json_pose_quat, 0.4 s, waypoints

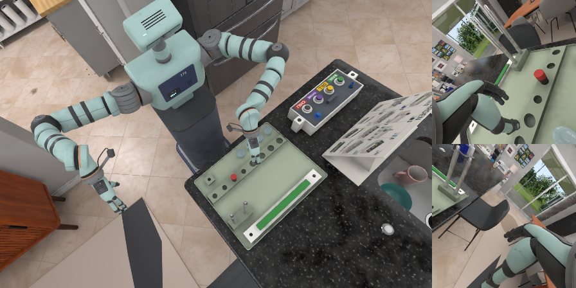R 415 -440 1189, 0 0 -100, 98 -18 0, 81, tips 13 -10 103, 18 89 104, 3 90 105. L 546 56 1031, 0 -1 -100, -94 34 0, 41, tips 13 -13 105, 20 -66 106, 5 -66 106. Base. Camera 795 -179 1904, -41 15 -90, 59 80 -13
{"right": {"position": [0.415, -0.440, 1.189], "rotation": [0.002, 0.768, 0.641, 0.001], "gripper": 0.081, "thumb": [0.013, -0.010, 0.103], "index": [0.018, 0.089, 0.104], "middle": [0.003, 0.090, 0.105]}, "left": {"position": [0.546, 0.056, 1.031], "rotation": [0.002, 0.575, -0.818, 0.002], "gripper": 0.041, "thumb": [0.013, -0.013, 0.105], "index": [0.020, -0.066, 0.106], "middle": [0.005, -0.066, 0.106]}, "base": [0.000, 0.000, 0.000]}

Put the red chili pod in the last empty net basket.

{"left": {"position": [0.554, -0.057, 1.022], "rotation": [0.000, 0.562, -0.827, 0.001], "thumb": [0.013, -0.012, 0.105], "index": [0.020, -0.067, 0.106], "middle": [0.005, -0.066, 0.105]}}
